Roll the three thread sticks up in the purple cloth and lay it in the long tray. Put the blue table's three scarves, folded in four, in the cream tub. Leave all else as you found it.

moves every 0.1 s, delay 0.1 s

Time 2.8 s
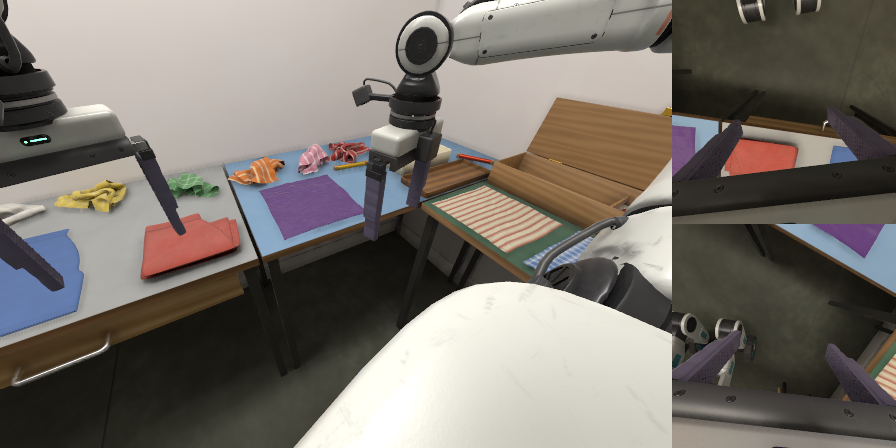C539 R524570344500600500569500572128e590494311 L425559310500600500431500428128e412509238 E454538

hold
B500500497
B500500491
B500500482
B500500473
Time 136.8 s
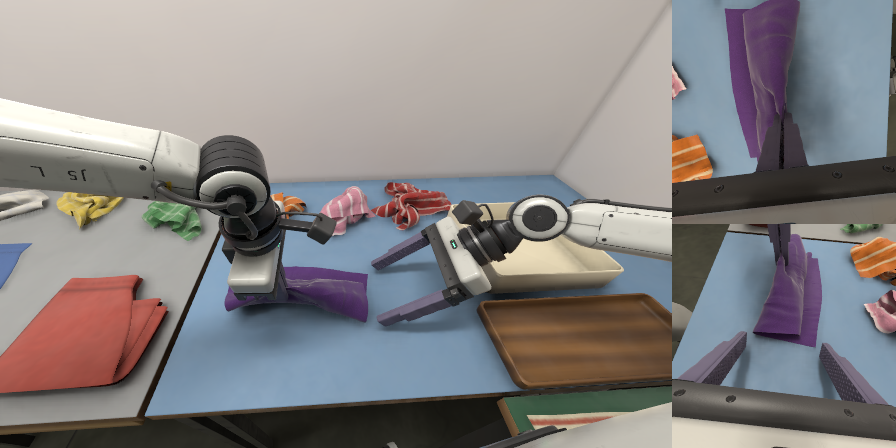C542 R516600316426568500502503600110e626539275 L472597312499598518502518402002e409502271 E485542

L499508498507500501500
L499508498507500501500
L499508499507499501500
L500508499506499501500
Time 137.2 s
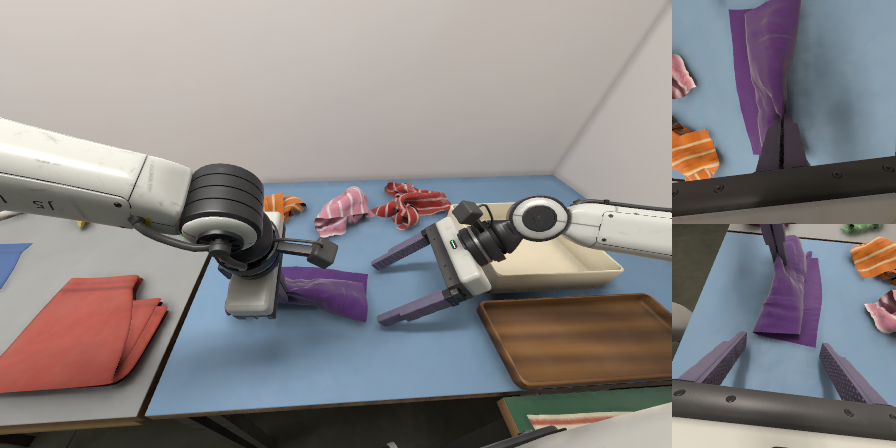C542 R516600316426568500502503600110e626539275 L472597311498595531502531405002e409498270 E485542

L500509499506500501500
L500509499506500501500
L500509499506500501500e507498502
L500509499505501500500e507499502
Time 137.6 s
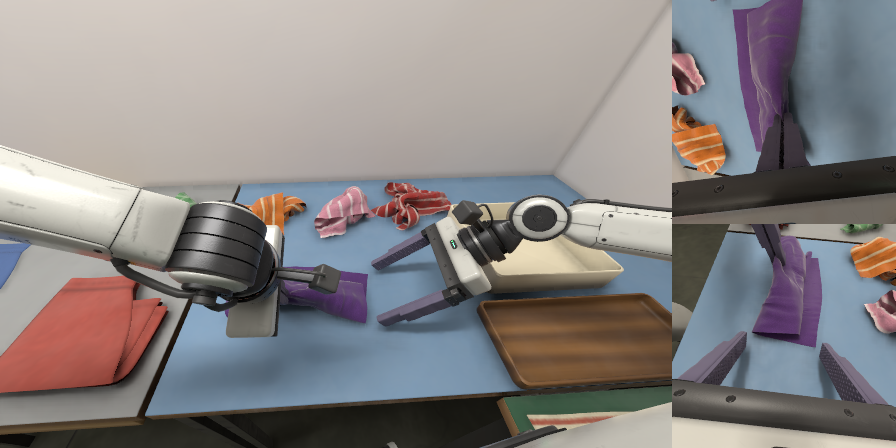C542 R516600316427568500502503600110e626539276 L472597311497591542502542409002e412496270 E485542

L500508499503500500500
L500507501501500500500
L500502501501500500500
hold
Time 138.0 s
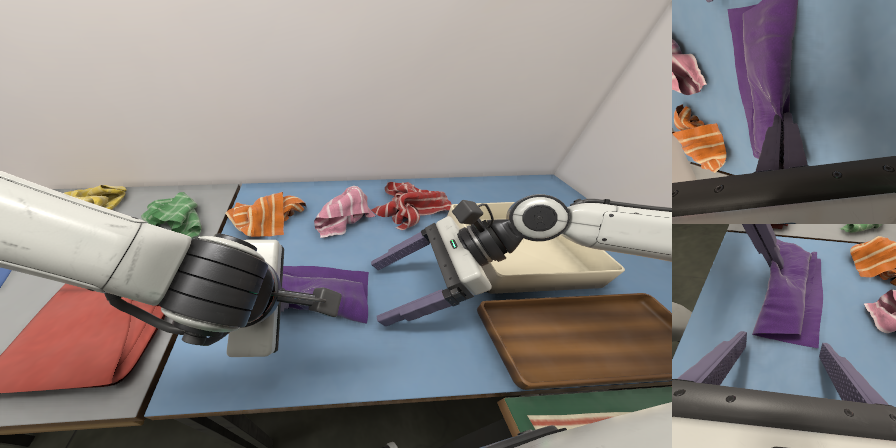C542 R516600316427568500502503600110e626539275 L472600310497589546502546411002e413496270 E485542

hold
L500499501
L500499500
L500500498
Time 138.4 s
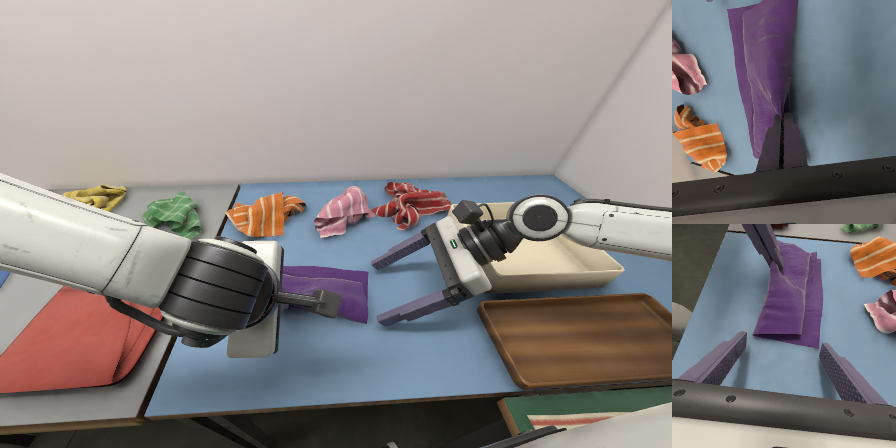C542 R516600316427568500502503600110e626539275 L472600310497588547502547412002e413496270 E485542

L500501496
L501502494500500501500
L501502494
L501501494
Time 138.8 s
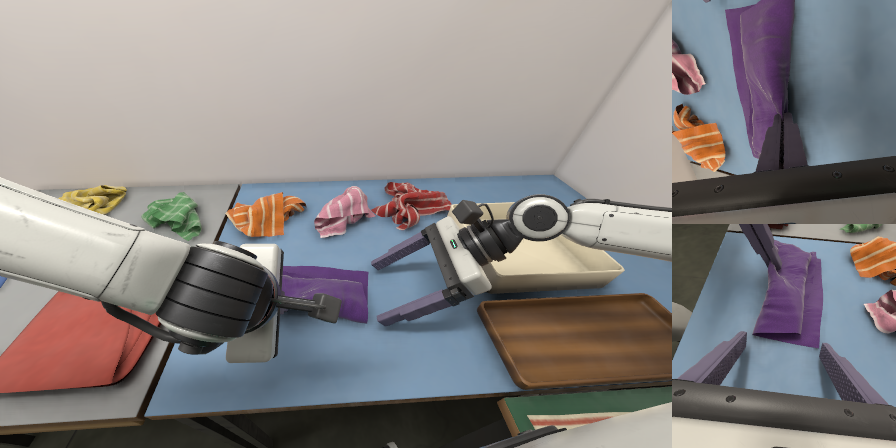C542 R516600316427568500502503600110e626539275 L472600308497588547502547412002e414496270 E485542

L500501495
L500500497
hold
hold
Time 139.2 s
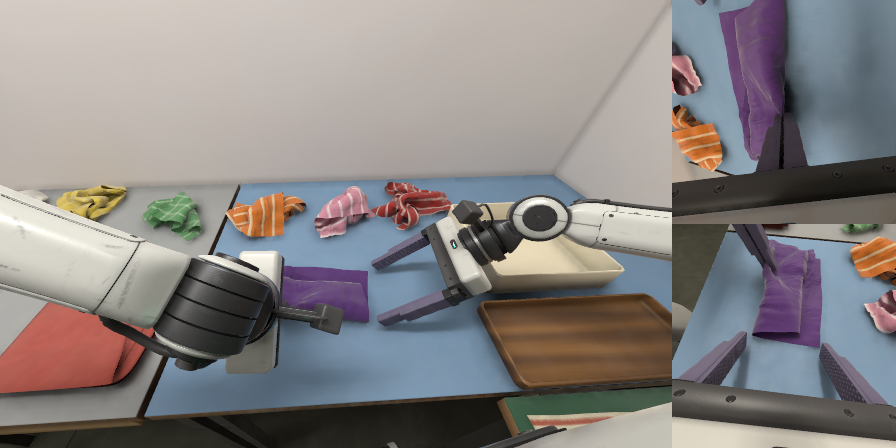C542 R516600316427568500502503600110e626539275 L472600306497588547502547412002e414496270 E485542

hold
hold
L500500500501500500522
hold
hold
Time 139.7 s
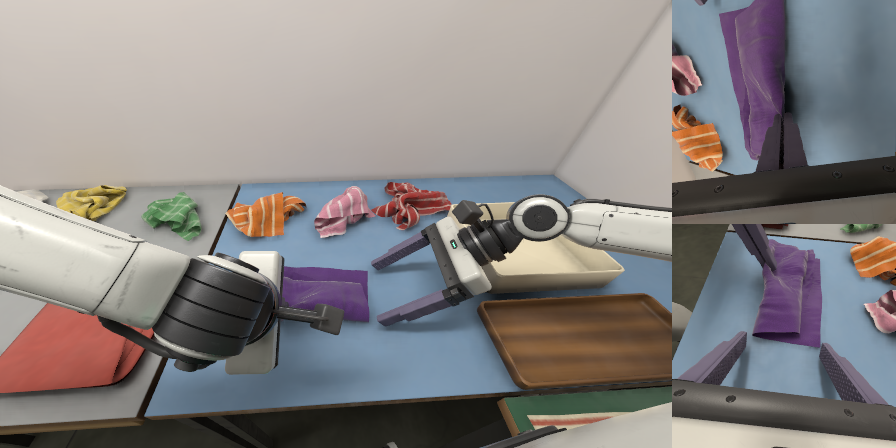C542 R516600316427568500502503600110e626539275 L472600307497588547502547412002e414496270 E485542

hold
hold
hold
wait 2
R501498501500500498495 L500498499499500500500
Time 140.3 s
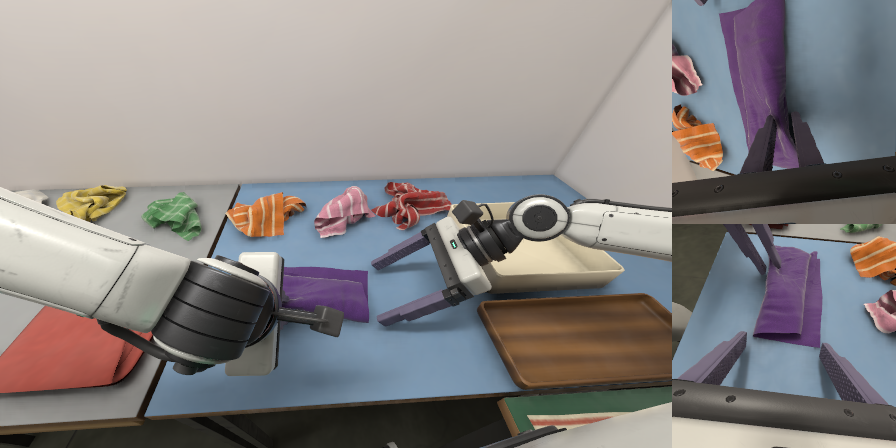C542 R516600316427568500502503600110e626539275 L472600306497588547502547412024e414496270 E485542

R501496502500500495500 L500496498498500500500
R501493503500499493500 L499493498497499500500
R501491504499498491495 L498491497496499499500
R502490506499498488500 L499489496496500499500
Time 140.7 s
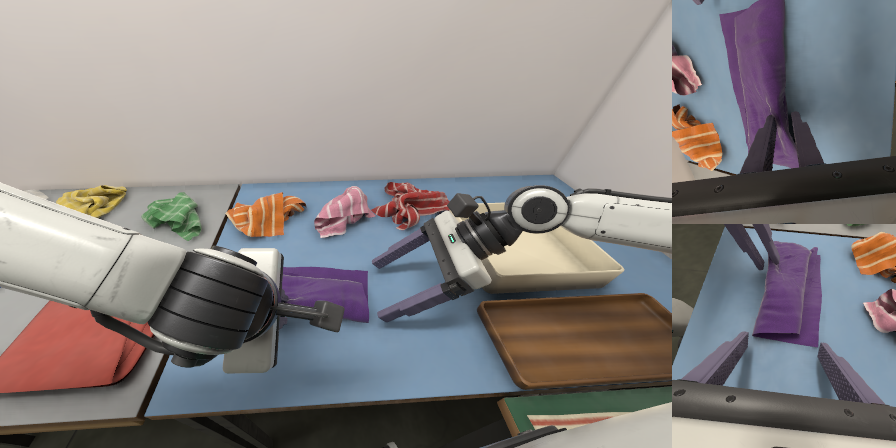C542 R516598317431572499502503600105e625538277 L472598306496589545502545411024e413495269 E485542

R501488507500498487495 L498488496496500499500
R500488507500499486500e484486524 L495488496495500500500
R497489508500499486495e480483527 L490488496494500500500
R491491508501499486500e473482531 L482488497493499499500
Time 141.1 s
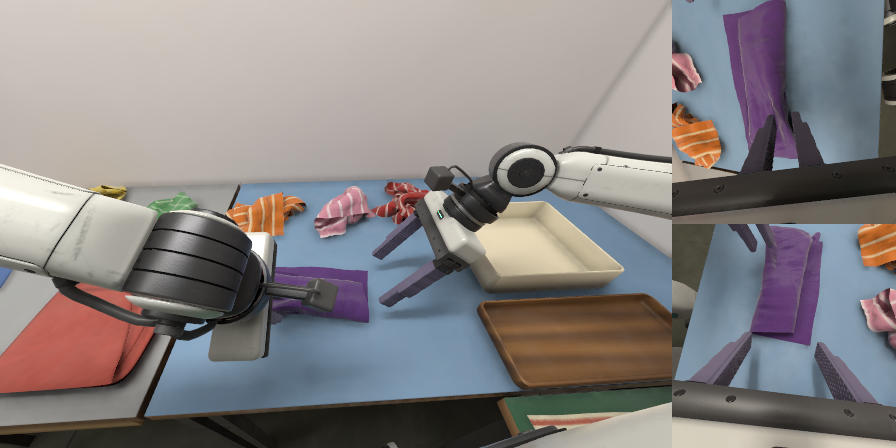C542 R517593320447584497500503600095e619534287 L471593304497592539503539408024e409493265 E485542

R486492509501499487495 L476488498492499499500
R483492510501498487500 L472488499491499499500
R482493510501498487495 L471488499491499500500
R482493509501499487500 L470489499491498500500e479504484
